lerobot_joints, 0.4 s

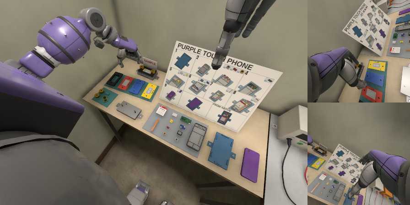R joints 126 19 -78 121 -98 103 -80, 354 32 458, 0 0 -100, 100 0 0, 96, tips 15 -12 123, 21 106 124, 4 106 125, -13 107 122. L joints 34 59 -12 91 79 -71 -35, 466 376 192, 0 4 -100, -76 65 3, 43, tips 15 -7 125, 15 -86 126, 6 -43 74, -10 -40 66. Torso joints 516. Base. Head 30 56. Camera 92 35 599, 48 28 -83, 50 -87 0
{"right_j1.pos": 126.0, "right_j2.pos": 18.6, "right_j3.pos": -77.8, "right_j4.pos": 120.7, "right_j5.pos": -97.6, "right_j6.pos": 103.3, "right_j7.pos": -80.3, "right_grip.pos": 100, "right_thumb_x.pos": 14.9, "right_thumb_y.pos": -12.1, "right_thumb_z.pos": 123.1, "right_index_x.pos": 21.1, "right_index_y.pos": 105.7, "right_index_z.pos": 124.2, "right_middle_x.pos": 3.9, "right_middle_y.pos": 106.3, "right_middle_z.pos": 125.3, "right_ring_x.pos": -12.6, "right_ring_y.pos": 106.7, "right_ring_z.pos": 121.6, "left_j1.pos": 33.8, "left_j2.pos": 59.2, "left_j3.pos": -11.6, "left_j4.pos": 91.4, "left_j5.pos": 79.3, "left_j6.pos": -70.9, "left_j7.pos": -35.1, "left_grip.pos": 44, "left_thumb_x.pos": 15.3, "left_thumb_y.pos": -7.1, "left_thumb_z.pos": 124.7, "left_index_x.pos": 15.1, "left_index_y.pos": -86.3, "left_index_z.pos": 125.6, "left_middle_x.pos": 6.3, "left_middle_y.pos": -43.4, "left_middle_z.pos": 73.8, "left_ring_x.pos": -9.6, "left_ring_y.pos": -40.3, "left_ring_z.pos": 65.8, "t1.pos": 516.2, "forward.pos": 0.0, "left.pos": 0.0, "turn_left.pos": 0.0, "pan.pos": 29.9, "tilt.pos": 56.2}

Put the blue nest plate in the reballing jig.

{"right_j1.pos": 126.0, "right_j2.pos": 18.6, "right_j3.pos": -77.8, "right_j4.pos": 120.7, "right_j5.pos": -97.6, "right_j6.pos": 103.3, "right_j7.pos": -80.3, "right_grip.pos": 100, "right_thumb_x.pos": 14.9, "right_thumb_y.pos": -12.0, "right_thumb_z.pos": 123.1, "right_index_x.pos": 21.1, "right_index_y.pos": 105.6, "right_index_z.pos": 124.3, "right_middle_x.pos": 3.9, "right_middle_y.pos": 106.3, "right_middle_z.pos": 125.3, "right_ring_x.pos": -12.6, "right_ring_y.pos": 106.7, "right_ring_z.pos": 121.6, "left_j1.pos": 25.8, "left_j2.pos": 52.0, "left_j3.pos": -12.6, "left_j4.pos": 82.1, "left_j5.pos": 85.0, "left_j6.pos": -58.9, "left_j7.pos": -86.0, "left_grip.pos": 44, "left_thumb_x.pos": 15.4, "left_thumb_y.pos": -6.8, "left_thumb_z.pos": 124.7, "left_index_x.pos": 15.1, "left_index_y.pos": -86.6, "left_index_z.pos": 125.6, "left_middle_x.pos": 6.3, "left_middle_y.pos": -43.4, "left_middle_z.pos": 74.6, "left_ring_x.pos": -9.6, "left_ring_y.pos": -40.3, "left_ring_z.pos": 66.3, "t1.pos": 516.2, "forward.pos": 0.0, "left.pos": 0.0, "turn_left.pos": 0.0, "pan.pos": 29.9, "tilt.pos": 56.1}
